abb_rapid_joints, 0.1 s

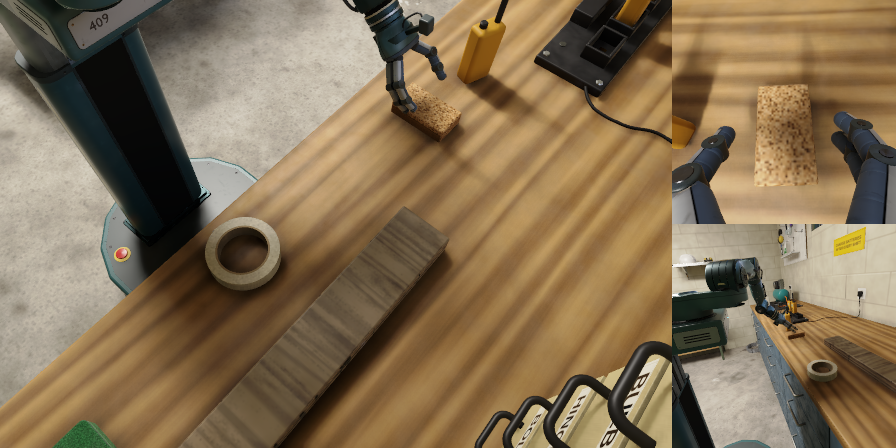R joints 18 -86 74 78 98 -43 50, 496 306 943, 72 0 -69, 0 -100 0, 82, tips 0 -49 122, 10 48 124, -10 48 124. Torso joints 833. Camera 771 -270 1595, -29 37 -88, 76 65 2
MoveAbsJ [17.6,-85.9,73.6,78.2,97.5,-42.6,49.7], vmax, fine, tool0;
g_MoveTo 82.2;
Set_thumb [0.0,-49.0,122.3];
Set_index [9.7,47.6,123.6];
Set_middle [-9.7,47.6,123.6];
Set_torso [832.8];

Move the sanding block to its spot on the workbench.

MoveAbsJ [15.4,-83.0,78.2,74.4,96.6,-42.4,50.6], vmax, fine, tool0;
g_MoveTo 73.4;
Set_thumb [0.0,-43.0,122.3];
Set_index [9.7,44.6,123.6];
Set_middle [-9.7,44.6,123.6];
